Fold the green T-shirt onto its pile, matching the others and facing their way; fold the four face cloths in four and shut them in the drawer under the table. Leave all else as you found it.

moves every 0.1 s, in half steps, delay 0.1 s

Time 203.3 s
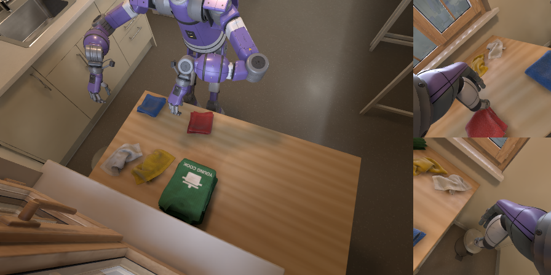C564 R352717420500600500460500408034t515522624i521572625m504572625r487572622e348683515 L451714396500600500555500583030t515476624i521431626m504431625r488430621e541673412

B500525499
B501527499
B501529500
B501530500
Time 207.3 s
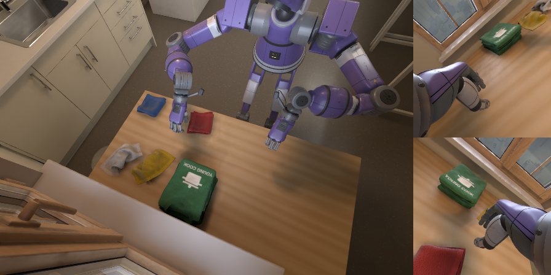C564 R456716373500600500459500409034t515522624i521572625m504572625r487572622e451683468 L554714348500600500556500583030t515476624i521431626m504431625r488430621e644673364

R470524455500520500500
R465530445500522500500
R465528447500522502500
R465528447500524502500
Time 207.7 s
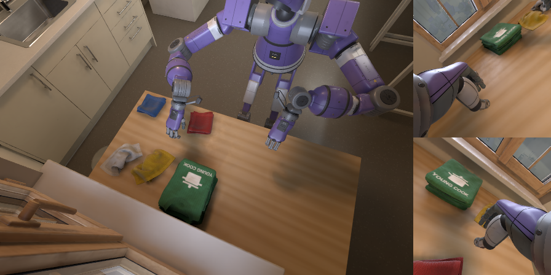C564 R450721364501600500448501415034t515522624i521572625m504572625r487572622e455688457 L554714348500600500556500583030t515476624i521431626m504431625r488430621e644673364

R465528449500524502500
R465530449500522502500
R467530449498522502500
R472536456498522502500
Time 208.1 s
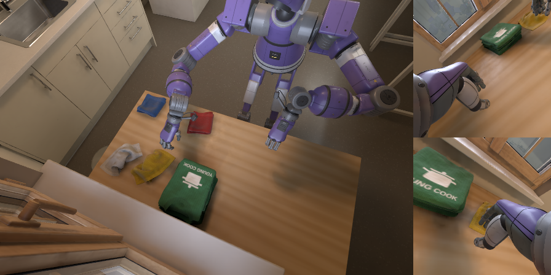C564 R442728353500600501434501425034t515522624i521572625m504572625r487572622e460691444 L554714348500600500556500583030t515476624i521431626m504431625r488430621e644673364

R477546462500520502500
R478552467500518502500
R480550471498518500500
R486530482
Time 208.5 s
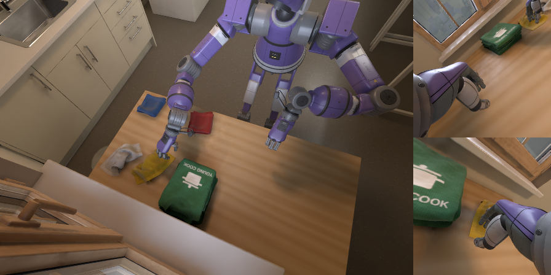C564 R437738345500600501424501435034t515522624i521572625m504572625r487572622e467692434 L554714348500600500556500583030t515476624i521431626m504431625r488430621e644673364

R495510493500504502500
hold
hold
R500512500
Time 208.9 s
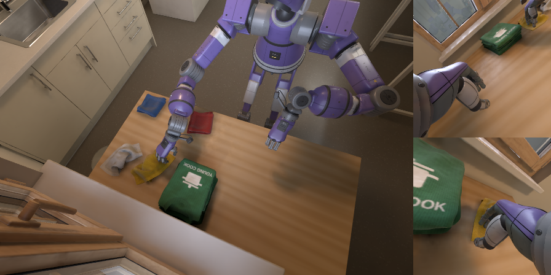C564 R436740343500600500421500438034t515522624i521572625m504572625r487572622e468692433 L554714348500600500556500583030t515476624i521431626m504431625r488430621e644673364

R500522500
R500528500
R500524500
R500516500
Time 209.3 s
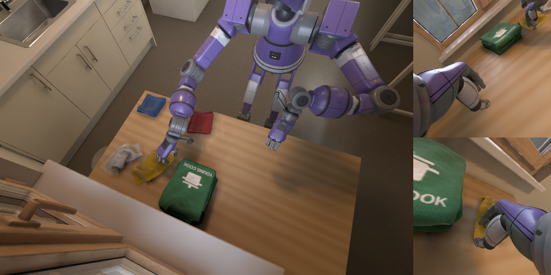C564 R436745343500600500421500438034t515522624i521572625m504572625r487572622e469694433 L554714348500600500556500583030t515476624i521431626m504431625r488430621e644673364

hold
Rm499500500
Ri499500500
Rt500503500i500498500m500498500r500497500
R500504500t500505500i500496500m500496501r500495500
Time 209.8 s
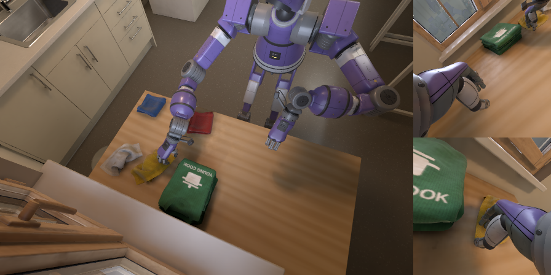C564 R436745343499600500421499438033t515523624i521571625m504571625r487571622e469694433 L554714348500600500556500583030t515476624i521431626m504431625r488430621e644673364

R498504500i500496500r500495500
R498504500t500504500i500496500m500496500r500495500
R498506500t500504500i500495500m500495500r500495500
R498506500t500504500m500495500r500495500
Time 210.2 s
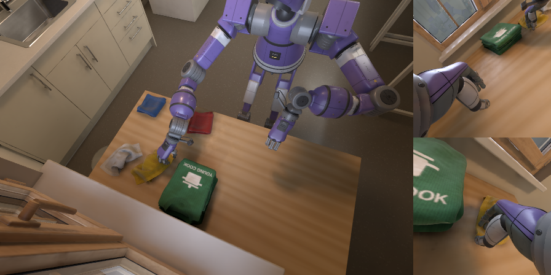C564 R436745342499600500421499438022t515528624i521566625m504566625r487564622e469694432 L554714348500600500556500583030t515476624i521431626m504431625r488430621e644673364

R498504500t500504500i500495500m500496500r500494500
R498504500t500504500i500495500m500495500r500494500
R498504498t500504500i500495500m500496500r500494500
R498506498t500504500i500495500m500496500r500494500
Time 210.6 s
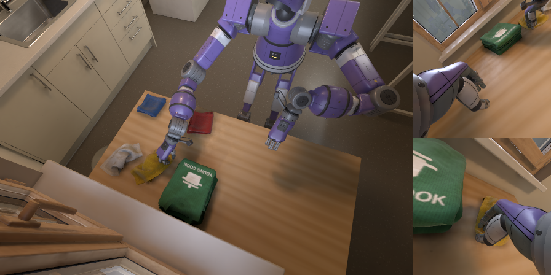C564 R435745342499600500421499438012t515533624i521560626m504560625r487557622e469693431 L554714348500600500556500583030t515476624i521431626m504431625r488430621e644673364

R498506500t500504500i500495500m500496500r500494500
Rt500504500i500494500m500496501r500494500
Rt500505500i500494500m500496501r500494500
Rt500505500i500493499m500495500
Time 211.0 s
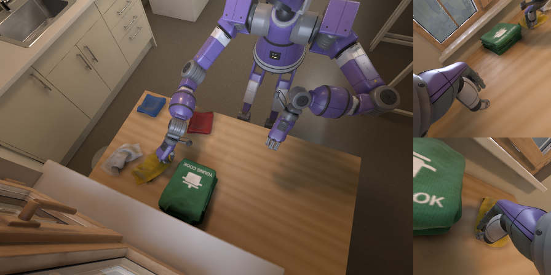C564 R434745342499600500421499438004t514536625i521555626m504555626r487549622e470693431 L554714348500600500556500583030t515476624i521431626m504431625r488430621e644673364

Rt501506500i500492499m500494500
Rt501508499i500492498m500494499
Rt501505499i500494499m500498499
Rt503523492i498488495m501493496
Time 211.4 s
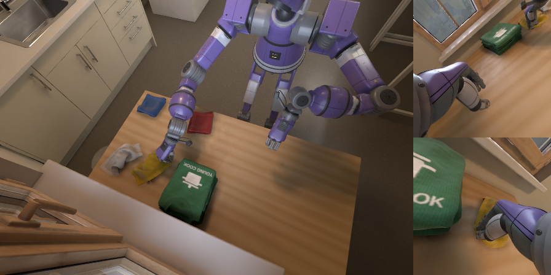C564 R434745342499600500421499438001t514536626i522552626m504552626r487547622e470693431 L554714348500600500556500583030t515476624i521431626m504431625r488430621e644673364

Rt505539481i497479490m501488494
R502504500t507550470i496472485m501484492
R502488500498500502500
R502470500495500503500e484492514
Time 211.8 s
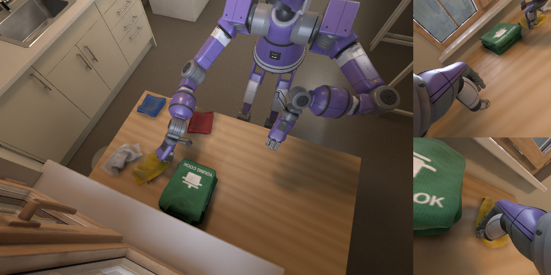C564 R435745342499600500421499438000t515539625i521551626m505552626r487547622e470693431 L554714348500600500556500583030t515476624i521431626m504431625r488430621e644673364

R502458502495500505500m500484491
R502454502497500506500
R498450500495498505500
R494450497493494507500
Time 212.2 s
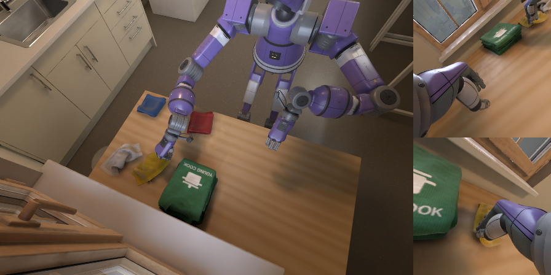C564 R435734342495600496422493438000t515540625i522551626m503551626r487547622e466691434 L554714348500600500556500583030t515476624i521431626m504431625r488430621e644673364

R492450499493492507500
R492448499495492507500
R492448499495494507500
R492450499493494507500
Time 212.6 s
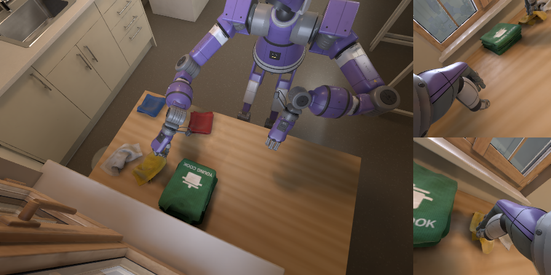C564 R433723341489599491426486434000t515540625i522551626m503551626r487547622e463689437 L554714348500600500556500583030t515476624i521431626m504431625r488430621e644673364

R492448499493492507500
R492452499493494507500
R496472499
R498490500498498502500
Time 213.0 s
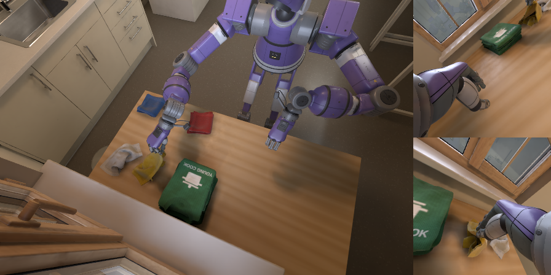C564 R431714341485598486430479432000t515540625i522551626m503551626r487547622e460686439 L554714348500600500556500583030t515476624i521431626m504431625r488430621e644673364

R500500500
hold
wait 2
R499476504495498505500 L502500498498502502500
R499452508491494509500 L505500497498506502500
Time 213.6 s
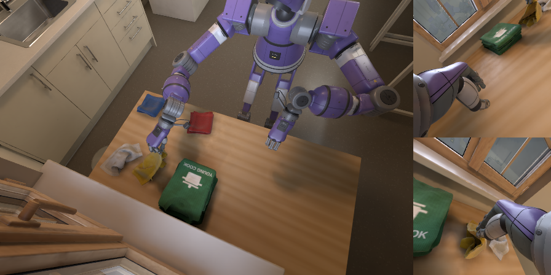C564 R431714341485598485430479432000t515540625i522551626m503551626r487547622e460687439 L554714348500600500556500583030t515476624i521431626m504431625r488430621e644673364

R499444510491492509500e480482526 L506500499498506502500
R499446510491492509500 L506500499498506502500
R499442510488492511500 L506500497496508501500
R499444510488492511500 L506500497496508501500
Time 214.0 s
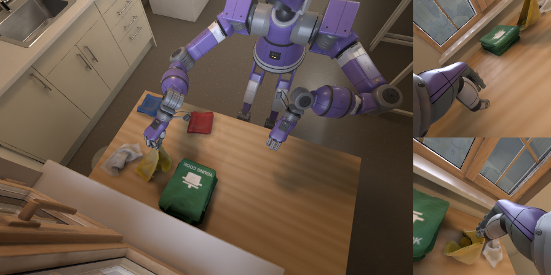C564 R431701343479595476436468430000t515540625i522551626m503551626r487547622e456683445 L555714348498600498560503580030t515476624i521431626m504431625r488430621e647673366

R497444510488492511500 L506500497498506502500
R499444510489490509500 L506500497498506502500
R504446517489488507500 L506500497495508503500
R509444525491486507500 L505498497495508503500
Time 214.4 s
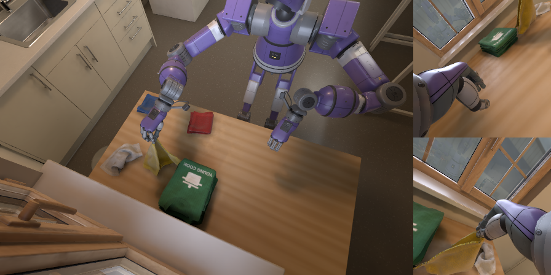C564 R430688344474591466444458429000t515540625i522551626m503551626r487547622e453681450 L557714347497600496564505577030t515476624i521431626m504431625r488430621e651672368

R512444528491486507500 L507498495495508503500
R512442528489486507500 L505498495497510506500
R512446528489484507500 L505498497497510506500
R510446528491484505500e484472542 L505496495495508503500
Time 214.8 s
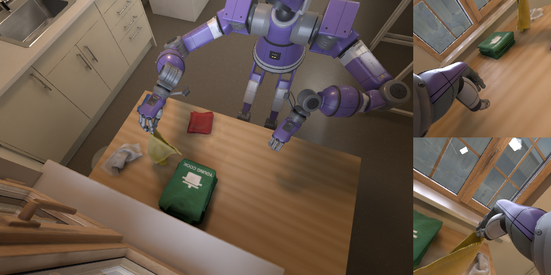C564 R433676350473586457454449427000t515540625i522551626m503551626r487547622e450677459 L558713346493600493569510572030t515476624i521431626m504431625r488430621e654671370

R510444528491486505500 L505496495495508503500
R514444528491484505500 L505496495495510503500
R525456524491482505500 L505498497495510505500
R537466521494482503500t507547471 L505498495495508505500
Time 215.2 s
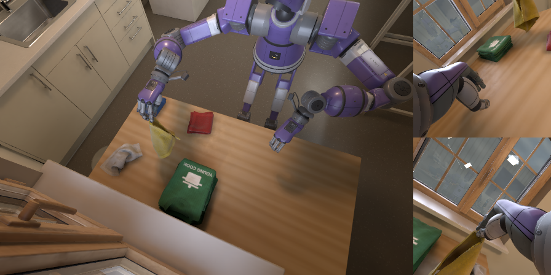C564 R436664356475582448465443426000t515540625i522551626m503551626r487547622e447671467 L559712345490599490574514566030t515476624i521431626m504431625r488430621e658670372

R544472518494480501500 L507498495497508504500
R544472518494480501500 L507498495497510504500
R544472518494480501500 L505498495497510506500
R544472518496480501500 L505498497497508506500
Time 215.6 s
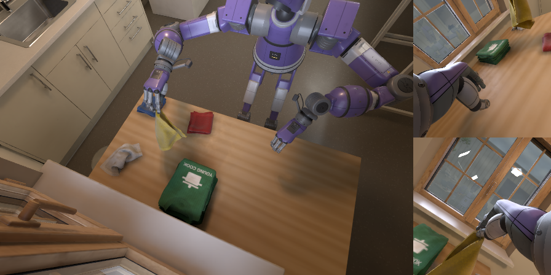C564 R445657360482579441477439425000t515541625i522551626m503551626r487547622e447668473 L560712344486598489577518560030t515476624i521431626m504431625r488430621e661669374

R544472518496480501500 L505496495495508505500
R542474516494480501500 L505496497495508503500
R546484504496482499500 L505498497497508504500
R549494493500486500500 L503500496497506504500
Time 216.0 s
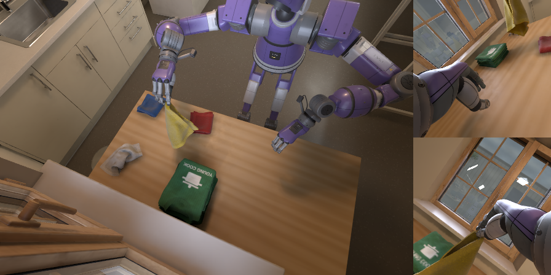C564 R455652363490576436489435424000t515541625i522551626m503551626r487547622e446666476 L560711343481597487580523555030t515476624i521431626m504431625r488430621e663668376

R553500485500488500500 L503500496497506504500
R553500485500488500500 L503498496497506504500
R553500485500488500500 L502498498497506504500
R553502485500488500500 L502498498499506504500
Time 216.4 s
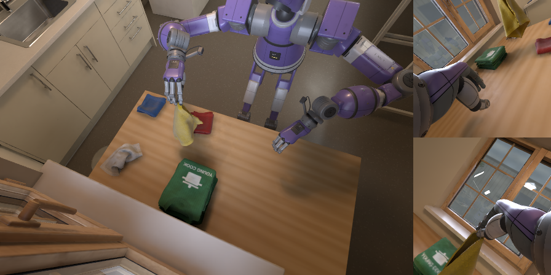C564 R467651360496577436496436424000t515541625i522551626m503551626r487547622e447669470 L561711342478597486582526551030t515476624i521431626m504431625r488430621e665668377

R555500485500486500500 L503498496499506504500
R554500487500486498500 L501498496497504506500
R552500487500488498500e504504470 L501498496497504506500
R551500485500488500500 L503498496497506504500
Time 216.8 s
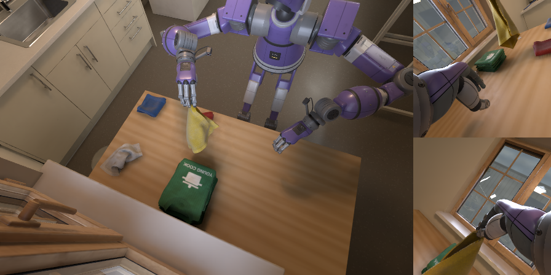C564 R479652357502577436502436423000t515541625i522551626m503551626r487547622e448671462 L561710341474595485583530547030t515476624i521431626m504431625r488430621e666667378

R553500479500488500500 L503496496497506504500
R554500475500488500500 L503496496497506506500
R552500471498488500500 L503498496497506506500
R552498471498490500500 L503498496497506506500
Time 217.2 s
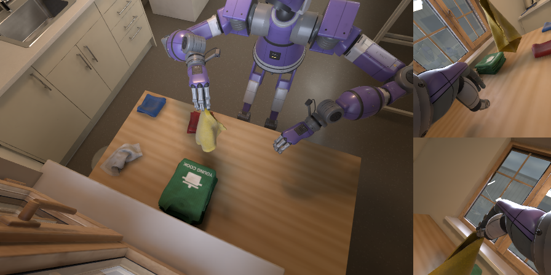C564 R491651353508577436509436424000t515541625i522551626m503551626r487547622e450673452 L561709340470594485584534543030t515476624i521431626m504431625r488430621e668666380

R552500473500490500500 L503498496497506506500
R548500474500490500500 L505496495497506504500
R530500484 L503498496500504502500
hold
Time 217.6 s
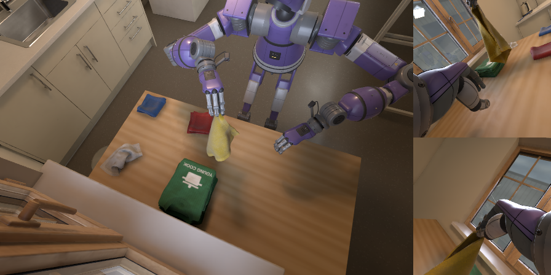C564 R502652347512577437515436425000t515541625i522551626m503551626r487547622e453674443 L562709339466593484585537538030t515476624i521431626m504431625r488430621e669665380

hold
hold
hold
hold
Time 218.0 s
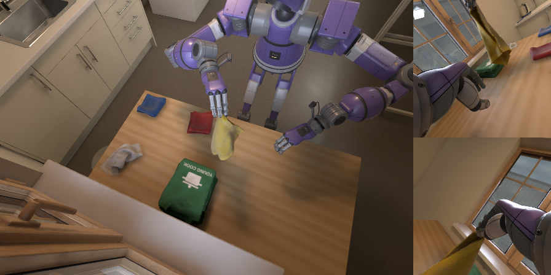C564 R502651347513576437514436425000t515541625i522551626m503551626r487547622e453674443 L562709339466593485585537538030t515476624i521431626m504431625r488430621e668665380

hold
L500498502
hold
L500500500
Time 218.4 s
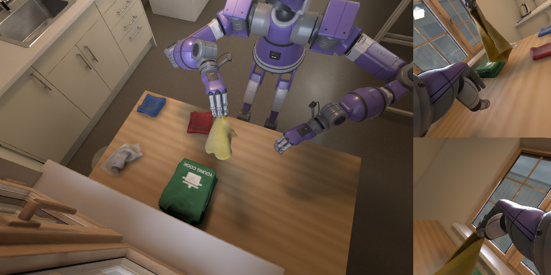C564 R502651347513576437514436425000t515541625i522551626m503551626r487547622e453674443 L562709340466593485585537538030t515476624i521431626m504431625r488430621e669665380

hold
hold
hold
hold
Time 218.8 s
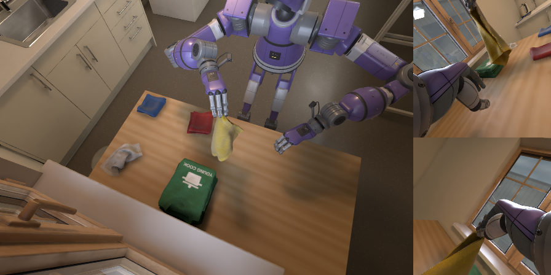C564 R502651347513576437514436425000t515541625i522551626m503551626r487547622e453674443 L562709339466593485585537538030t515476624i521431626m504431625r488430621e668665380

hold
hold
hold
hold
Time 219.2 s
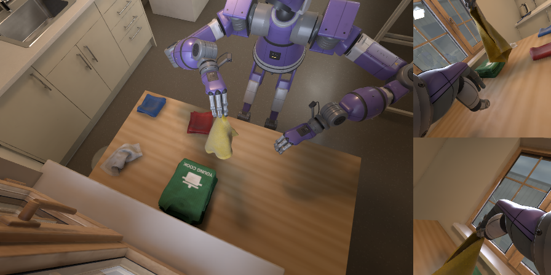C564 R502651347513576437514436425000t515541625i522551626m503551626r487547622e453674443 L562709339466593485585537538030t515476624i521431626m504431625r488430621e668665380

hold
hold
hold
hold
